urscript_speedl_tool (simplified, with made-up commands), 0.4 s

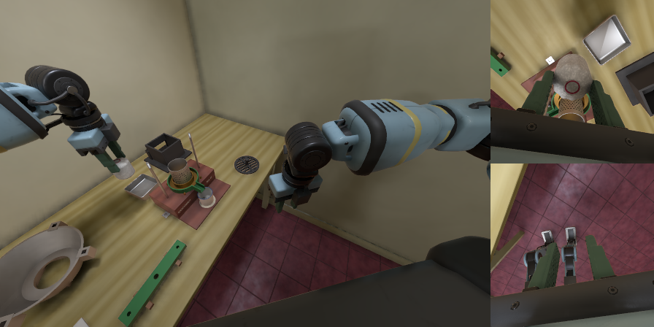R 114 399 237, 0 100 1, 96 0 28, 36. L -371 330 339, 0 100 0, -25 1 97, 48. Base. Head -12 45. Camera 570, 0 71 71, 100 0 0

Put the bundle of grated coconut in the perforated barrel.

right: speedl(in_tool([0.000, 0.000, 0.000, 0.00, 0.00, 0.00]), a=5)
right: rq_move(172)
left: speedl(in_tool([-0.189, 0.090, -0.081, -0.02, -0.02, 1.08]), a=5)
left: rq_move(148)
set_base([0.000, 0.000, 0.000])
set_head([0.00, 0.00])
